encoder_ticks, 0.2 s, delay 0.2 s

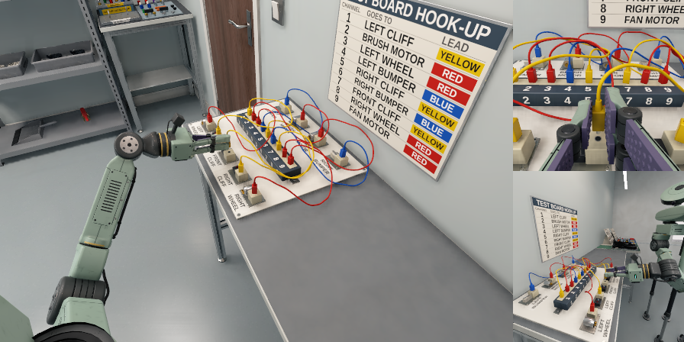R joints -96 55 48 92 80 66 42, 702 427 86, 93 -28 -23, -28 -96 1, 12. Torso joints 584. Base. Camera 337 -190 593, 46 59 -66, 77 -64 -4
956,2668,2600,3090,2958,2795,2529,12,584,0,0,2048

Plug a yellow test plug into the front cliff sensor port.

957,2665,2602,3093,2962,2791,2528,0,584,0,0,2048
